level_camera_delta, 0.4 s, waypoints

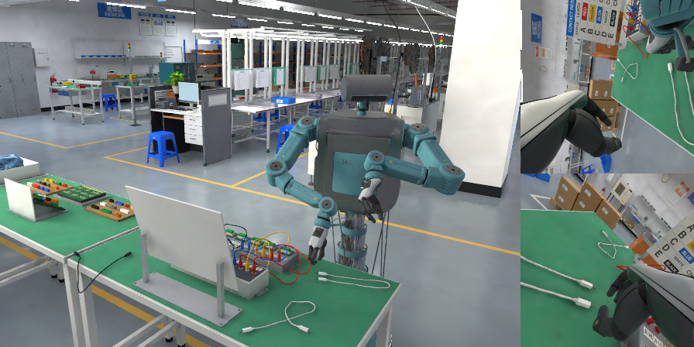R 224 785 1435, 0 100 1, -57 0 -82, 11, tips 17 29 106, 17 66 107, 6 44 74. L 418 569 1368, 37 82 -44, 76 0 65, 15, tips 15 -26 125, 15 -67 125, 6 -44 75. Base. Camera 832, 0 28 96, 100 -1 0

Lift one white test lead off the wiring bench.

R513551491500513500501t500500500i500500500m500500500 L500500500500500500501t500500500i500500500m500500500 B500500500
